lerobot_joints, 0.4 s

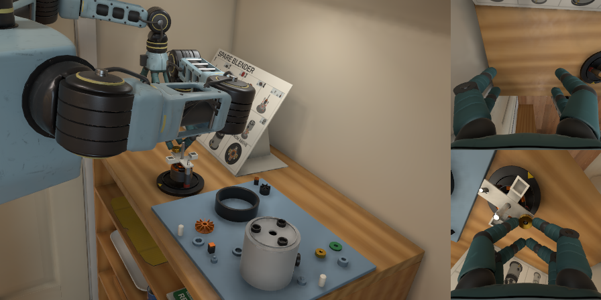R joints 81 5 -86 71 -100 90 134, 498 32 97, 0 0 -100, -36 93 0, 18, tips 19 -17 130, 19 17 131, -19 6 127, -19 -7 127. L joints 105 34 -112 68 -73 82 -77, 584 234 160, 0 0 -100, -31 -95 1, 91, tips 18 53 131, 19 -54 131, -19 -53 131, -19 53 131. Torso joints 758. Base. Camera -208 -672 577, 71 55 -44, 65 -75 10
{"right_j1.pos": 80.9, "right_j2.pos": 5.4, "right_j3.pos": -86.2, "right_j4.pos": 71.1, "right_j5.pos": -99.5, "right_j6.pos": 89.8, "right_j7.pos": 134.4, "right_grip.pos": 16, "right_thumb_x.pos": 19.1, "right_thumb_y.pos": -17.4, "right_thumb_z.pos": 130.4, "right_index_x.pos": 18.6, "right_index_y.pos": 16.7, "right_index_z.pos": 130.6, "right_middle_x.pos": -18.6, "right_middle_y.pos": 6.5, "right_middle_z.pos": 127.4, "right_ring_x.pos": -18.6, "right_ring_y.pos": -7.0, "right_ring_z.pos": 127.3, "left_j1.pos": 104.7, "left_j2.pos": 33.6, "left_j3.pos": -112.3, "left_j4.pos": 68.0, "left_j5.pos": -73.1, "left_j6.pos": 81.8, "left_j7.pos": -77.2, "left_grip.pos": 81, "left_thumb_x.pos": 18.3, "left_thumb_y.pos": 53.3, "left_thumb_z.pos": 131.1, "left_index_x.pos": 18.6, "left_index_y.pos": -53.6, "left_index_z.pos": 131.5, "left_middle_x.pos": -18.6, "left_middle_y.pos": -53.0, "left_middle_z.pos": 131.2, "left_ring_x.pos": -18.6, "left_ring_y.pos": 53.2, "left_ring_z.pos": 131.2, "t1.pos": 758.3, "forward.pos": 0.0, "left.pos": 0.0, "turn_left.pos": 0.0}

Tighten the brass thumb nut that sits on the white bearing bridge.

{"right_j1.pos": 82.3, "right_j2.pos": 4.5, "right_j3.pos": -88.7, "right_j4.pos": 73.4, "right_j5.pos": -97.7, "right_j6.pos": 88.7, "right_j7.pos": 75.3, "right_grip.pos": 19, "right_thumb_x.pos": 19.0, "right_thumb_y.pos": -18.8, "right_thumb_z.pos": 130.4, "right_index_x.pos": 18.6, "right_index_y.pos": 18.2, "right_index_z.pos": 130.5, "right_middle_x.pos": -18.6, "right_middle_y.pos": 7.8, "right_middle_z.pos": 127.2, "right_ring_x.pos": -18.6, "right_ring_y.pos": -8.8, "right_ring_z.pos": 127.1, "left_j1.pos": 104.7, "left_j2.pos": 33.6, "left_j3.pos": -112.3, "left_j4.pos": 68.0, "left_j5.pos": -73.1, "left_j6.pos": 81.8, "left_j7.pos": -77.2, "left_grip.pos": 81, "left_thumb_x.pos": 18.3, "left_thumb_y.pos": 53.3, "left_thumb_z.pos": 131.1, "left_index_x.pos": 18.6, "left_index_y.pos": -53.6, "left_index_z.pos": 131.4, "left_middle_x.pos": -18.6, "left_middle_y.pos": -52.7, "left_middle_z.pos": 131.6, "left_ring_x.pos": -18.6, "left_ring_y.pos": 52.9, "left_ring_z.pos": 131.5, "t1.pos": 758.3, "forward.pos": 0.1, "left.pos": 0.0, "turn_left.pos": 0.0}
